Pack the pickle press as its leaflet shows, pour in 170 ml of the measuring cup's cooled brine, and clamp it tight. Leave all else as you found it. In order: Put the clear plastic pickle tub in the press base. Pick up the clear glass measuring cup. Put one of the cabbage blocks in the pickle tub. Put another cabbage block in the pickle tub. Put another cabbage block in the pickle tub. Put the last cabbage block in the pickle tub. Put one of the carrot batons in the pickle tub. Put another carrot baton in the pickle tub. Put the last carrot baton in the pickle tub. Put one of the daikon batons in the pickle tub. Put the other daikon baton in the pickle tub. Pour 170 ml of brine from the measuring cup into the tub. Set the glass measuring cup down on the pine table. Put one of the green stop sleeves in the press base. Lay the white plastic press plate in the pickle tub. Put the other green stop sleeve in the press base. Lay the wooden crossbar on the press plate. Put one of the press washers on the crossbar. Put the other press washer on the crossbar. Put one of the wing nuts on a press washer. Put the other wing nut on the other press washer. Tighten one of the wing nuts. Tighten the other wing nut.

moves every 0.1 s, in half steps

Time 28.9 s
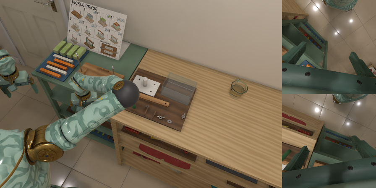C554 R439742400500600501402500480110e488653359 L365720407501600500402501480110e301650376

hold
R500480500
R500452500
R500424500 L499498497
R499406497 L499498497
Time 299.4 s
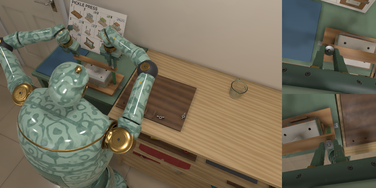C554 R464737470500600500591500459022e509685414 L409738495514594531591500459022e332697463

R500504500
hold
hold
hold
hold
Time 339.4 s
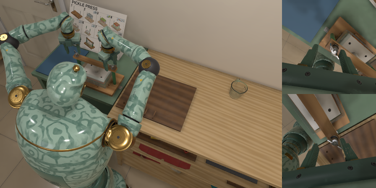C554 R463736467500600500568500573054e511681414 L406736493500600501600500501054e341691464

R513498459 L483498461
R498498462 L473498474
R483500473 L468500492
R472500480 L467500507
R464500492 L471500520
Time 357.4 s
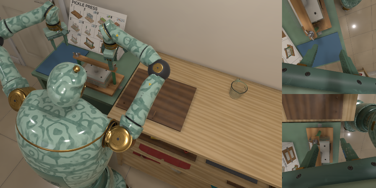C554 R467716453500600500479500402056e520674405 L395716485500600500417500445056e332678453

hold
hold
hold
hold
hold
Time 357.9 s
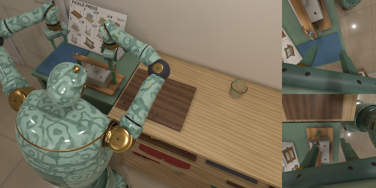C554 R467716453500600500479500402056e520674405 L395716485500600500417500445056e332678453

hold
hold
hold
hold
hold
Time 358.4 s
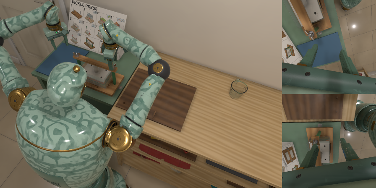C554 R467716453500600500479500402056e520674405 L395716485500600500417500445056e332678453

hold
hold
hold
hold
hold
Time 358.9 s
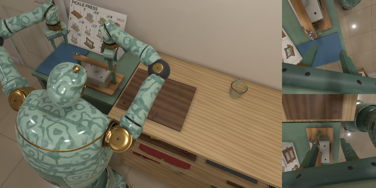C554 R467716453500600500479500402056e520674405 L395716485500600500417500445056e332678453

done
